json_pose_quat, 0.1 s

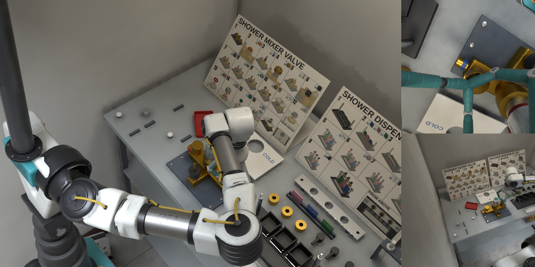R 495 -276 58, 1 0 -100, 5 100 0, 0, tips 0 -3 166, 4 2 166, -4 3 166. Camera -202 -833 1417, 43 44 -79, 75 -66 4
{"arm": {"position": [0.495, -0.276, 0.058], "rotation": [0.003, 0.026, 1.000, 0.002], "gripper": 0.000, "thumb": [0.000, -0.003, 0.166], "index": [0.004, 0.002, 0.166], "middle": [-0.004, 0.003, 0.166]}}

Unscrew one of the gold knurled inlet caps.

{"arm": {"position": [0.504, -0.258, 0.052], "rotation": [0.002, 0.025, 1.000, 0.002], "gripper": 0.018, "thumb": [0.000, 0.012, 0.156], "index": [-0.015, -0.009, 0.153], "middle": [0.015, -0.008, 0.153]}}
